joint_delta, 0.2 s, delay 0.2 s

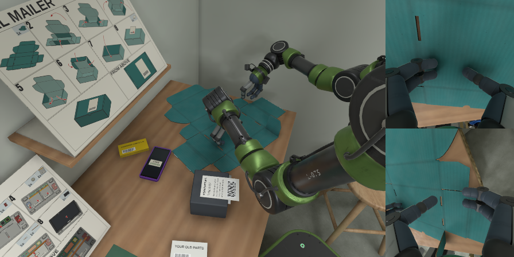R joints 10 33 54 62 -97 74, 666 -166 45, 11 39 -91, 12 -92 -38, 42, tips 0 -30 129, 12 29 131, -12 29 131. L joints -14 16 82 37 -85 108, 555 42 5, 0 3 -100, 6 -100 -2, 42, tips 0 31 129, 12 -29 131, -12 -29 131. Torso joints 578. Camera 62 541 740, 59 -41 -70, -58 -82 -1

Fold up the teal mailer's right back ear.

R501586286494567376501t500500500i500500500m500500500 L493502484486509501513t500513506i500501500m500500500 T499
